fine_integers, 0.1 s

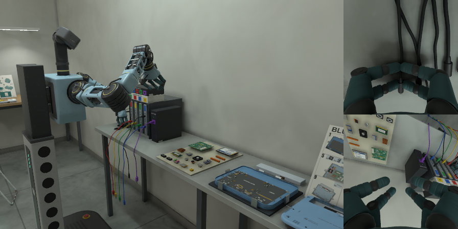R 418 -333 1122, 50 18 -85, -34 94 1, 36, tips 19 -26 111, 19 26 111, -19 18 131, -19 -19 131. L 535 303 752, 0 0 -100, -15 -99 0, 0, tips 19 6 108, 19 -7 109, -19 -10 108, -19 10 108. Base. Camera -377 -1464 1324, 60 76 -24, 78 -62 -1
41786,-33267,112161,-4427,25525,1347,3635,1856,-2617,11055,1857,2639,11073,-1857,1800,13081,-1857,-1867,13137,53489,30251,75181,31318,-2330,12,0,1857,588,10840,1857,-690,10854,-1857,-1036,10765,-1857,1036,10756,0,0,0

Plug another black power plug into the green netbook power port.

41805,-33242,112156,-4426,25532,1354,3649,1855,-2630,11061,1857,2660,11081,-1857,1789,13086,-1857,-1875,13101,53459,30281,75875,31311,-2333,16,0,1857,-165,10212,1857,522,9909,-1857,31,10012,-1857,-119,9968,3,0,1
